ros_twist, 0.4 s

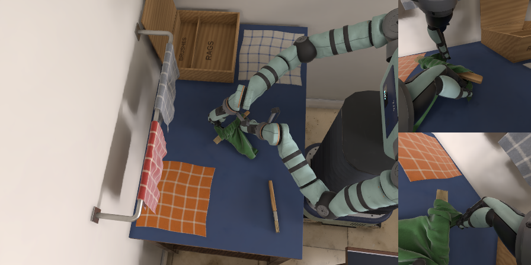R 633 -3 64, -1 0 -100, 98 17 -1, 0, tips 9 38 105, 18 34 102, 5 48 109. L 525 -40 22, 8 -59 -81, -99 -14 0, 0, tips 12 -33 106, 16 -44 106, 3 -39 106. Base. Camera 519 560 1364, 13 -37 -92, -99 -12 -9

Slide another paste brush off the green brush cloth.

right_twist: {linear: {x: 0.000, y: 0.000, z: 0.000}, angular: {x: 0.00, y: 0.00, z: 0.00}}
right_gripper: {position: 0.000}
right_thumb: {thumb_x: 0.000, thumb_y: 0.000, thumb_z: 0.000}
right_index: {index_x: 0.000, index_y: 0.000, index_z: 0.000}
right_middle: {middle_x: 0.000, middle_y: 0.000, middle_z: 0.000}
left_twist: {linear: {x: 0.000, y: 0.000, z: 0.000}, angular: {x: 0.00, y: 0.00, z: 0.00}}
left_gripper: {position: 0.000}
left_thumb: {thumb_x: 0.000, thumb_y: 0.000, thumb_z: 0.000}
left_index: {index_x: 0.000, index_y: 0.000, index_z: 0.000}
left_middle: {middle_x: 0.000, middle_y: 0.000, middle_z: 0.000}
cmd_vel: {linear: {x: 0.000, y: 0.000}, angular: {z: 0.000}}
